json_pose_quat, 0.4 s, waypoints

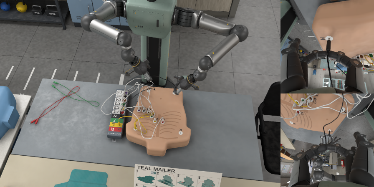R 524 101 308, -17 47 -87, -84 -53 -12, 0, tips 0 -10 130, 23 77 145, 0 4 133, -23 78 146. L 440 248 134, -5 -57 -82, 100 -5 -3, 1, tips 0 12 129, 23 -78 145, 0 -7 131, -23 -87 141. Base. Camera 1546 329 1571, -57 -16 -81, -25 97 -2
{"right": {"position": [0.524, 0.101, 0.308], "rotation": [0.175, -0.853, 0.452, 0.192], "gripper": 0.000, "thumb": [0.000, -0.010, 0.130], "index": [0.023, 0.077, 0.145], "middle": [0.000, 0.004, 0.133], "ring": [-0.023, 0.078, 0.146]}, "left": {"position": [0.440, 0.248, 0.134], "rotation": [0.197, 0.688, 0.660, -0.228], "gripper": 0.001, "thumb": [0.000, 0.012, 0.129], "index": [0.023, -0.078, 0.145], "middle": [0.000, -0.007, 0.131], "ring": [-0.023, -0.087, 0.141]}, "base": [0.000, 0.000, 0.000]}

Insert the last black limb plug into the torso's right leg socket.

{"right": {"thumb": [0.000, -0.002, 0.125], "index": [0.023, 0.078, 0.145], "middle": [0.000, -0.009, 0.124], "ring": [-0.023, 0.077, 0.146]}, "left": {"position": [0.440, 0.248, 0.130], "gripper": 0.000, "thumb": [0.000, -0.012, 0.110], "index": [0.023, -0.079, 0.144], "middle": [0.000, 0.027, 0.097], "ring": [-0.023, -0.089, 0.140]}}
